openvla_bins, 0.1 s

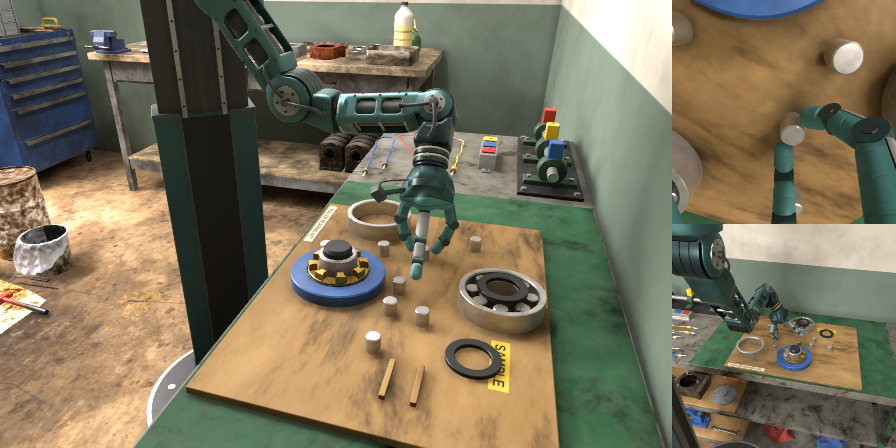R 159 44 924, 1 89 46, 25 -44 86, 95, tips 0 -119 131, 21 12 152, -21 12 153. Base. Camera 502, -1 -89 -46

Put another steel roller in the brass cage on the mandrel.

128 128 128 128 128 128 163 128 128 128 128 128 128 128 128 128 128 128 128
